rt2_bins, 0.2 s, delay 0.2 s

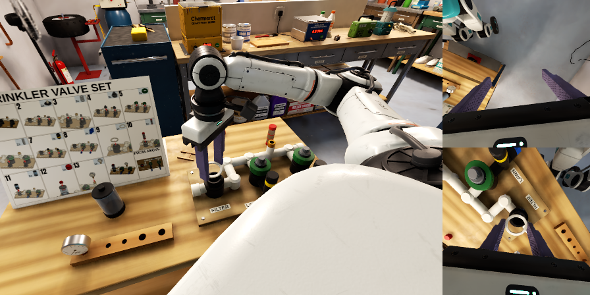R 370 -319 101, 1 0 -100, -13 99 -1, 54. L 345 440 339, 0 0 -100, 0 100 0, 128. Base. Head -50 42. Camera 123 -64 489, 48 -57 -67, -77 -64 0

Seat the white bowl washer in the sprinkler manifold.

0 127 128 128 129 128 127 167 128 128 128 128 128 128 0 128 128 128 128 128
